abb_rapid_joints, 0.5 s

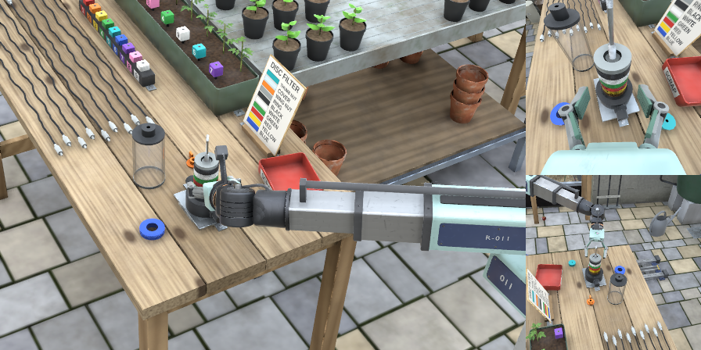R joints 38 83 109 109 -59 -66 -97, 530 -606 109, -21 -83 -51, -97 25 0, 77. Torso joints 615. Base. Camera 1253 625 1421, -43 -61 -67, -85 52 7
MoveAbsJ [38.3,83.4,108.8,108.8,-59.0,-66.1,-96.9], vmax, fine, tool0;
g_MoveTo 77.5;
Set_torso [614.6];
Set_base [0.0,0.0,0.0];

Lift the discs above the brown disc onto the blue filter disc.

MoveAbsJ [40.8,80.8,118.6,118.6,-63.1,-62.9,-93.9], vmax, fine, tool0;
